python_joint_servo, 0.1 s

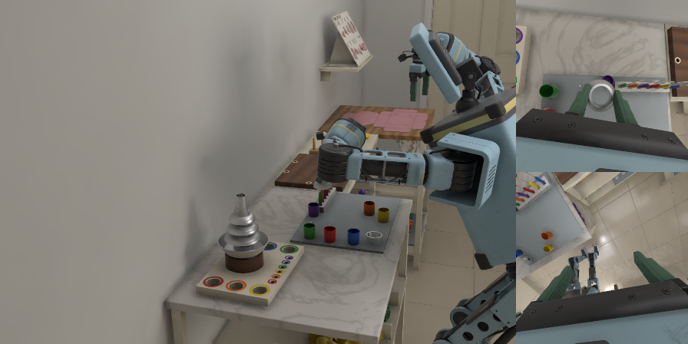R joints 160 58 -91 107 -56 115 -123, 386 -302 1197, 0 1 -100, 0 -100 -1, 110. L joints 123 35 -90 113 64 -87 84, 556 135 976, 52 5 -85, 9 -100 0, 41. Torso joints 392. Base. Camera -383 1779 1676, 56 -76 -34, -81 -58 -4
right.servo_j([2.798, 1.004, -1.589, 1.866, -0.972, 2.005, -2.146])
right.gripper.move(0.110)
left.servo_j([2.149, 0.615, -1.579, 1.975, 1.112, -1.516, 1.460])
left.gripper.move(0.041)
torso.move(0.392)
base.move(0.000, 0.000, 0.000)

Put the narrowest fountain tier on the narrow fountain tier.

right.servo_j([2.791, 1.007, -1.593, 1.871, -0.976, 2.000, -2.147])
left.servo_j([2.171, 0.744, -1.558, 2.016, 1.146, -1.519, 1.400])
left.gripper.move(0.033)
torso.move(0.394)
